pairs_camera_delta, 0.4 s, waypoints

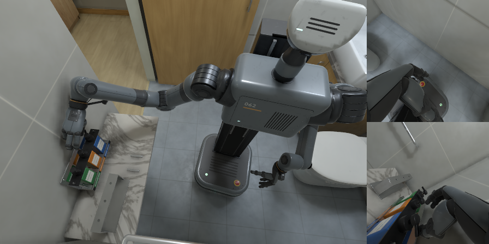R -431 72 752, -33 69 65, 2 69 -72, 56, tips 17 12 124, 27 84 124, 6 85 124, -13 40 67. L 405 311 1006, -75 22 62, -55 -72 -42, 96, tips 17 13 122, 29 -106 123, 6 -107 125, -18 -107 121. Base. Camera 1700, -2 -48 -87

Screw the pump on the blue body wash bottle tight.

R: position x=+43 y=-5 z=+2 grip=+5 thumb thumb_x=+0 thumb_y=-5 thumb_z=+0 index index_x=+0 index_y=+0 index_z=+0 middle middle_x=+0 middle_y=+0 middle_z=+0 ring ring_x=+0 ring_y=+0 ring_z=+0 | L: position x=+0 y=+0 z=+0 | base forward=+0 left=+0 turn_left=-0.1
